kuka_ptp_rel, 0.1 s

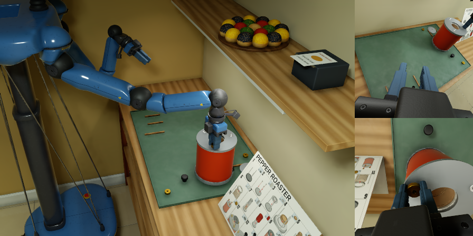R joints 30 67 38 0 -105 139, 657 -545 234, 0 0 -100, -20 98 0, 24. L joints -7 22 143 32 -111 0, 502 54 374, 61 -58 -54, -62 -78 13, 28. Torso joints 716. Base. Camera 157 -1654 1156, 24 80 -55, 96 -28 1

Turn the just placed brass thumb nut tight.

R: PTP_REL {A1 -0.01, A2 -0.15, A3 0.37, A4 0.00, A5 -0.20, A6 8.52}
R: GRIP(35.1)
L: PTP_REL {A1 0.07, A2 -0.03, A3 0.09, A4 0.07, A5 -0.03, A6 0.02}
